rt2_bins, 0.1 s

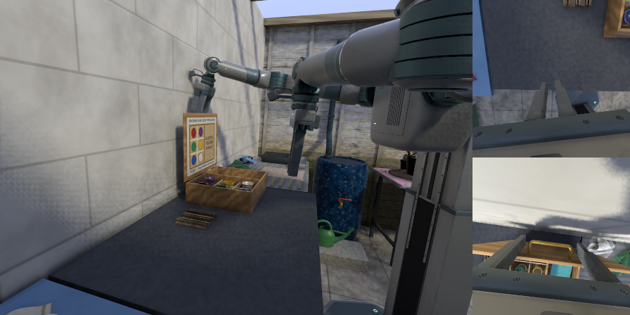R 854 -336 371, 27 -7 -96, -27 -96 0, 116. L 480 200 257, 7 -2 -100, -10 -100 2, 18. Base. Camera 619 841 409, 3 -98 -19, -100 -4 4

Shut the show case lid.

0 128 128 128 128 128 128 30 128 128 128 128 128 128 219 128 128 128
